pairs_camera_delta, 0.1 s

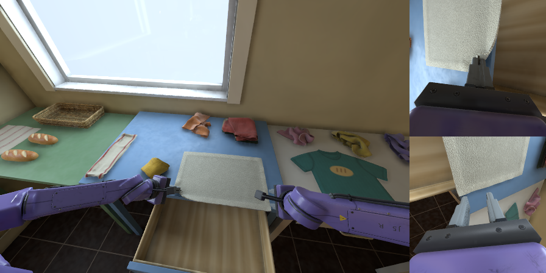R 257 229 563, 7 29 95, 4 -96 29, 37. L -123 227 649, 50 30 82, -21 95 -22, 3. Base. Head 9 41. Camera 1455, 0 -75 -66

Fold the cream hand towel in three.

R: position x=-9 y=-24 z=-6 rotation rx=-5.5 ry=-3.5 rz=-6.4 | L: position x=-2 y=+0 z=-1 rotation rx=+1.0 ry=+3.6 rz=+8.5 grip=-3 | base forward=+0 left=+0 turn_left=+0.0
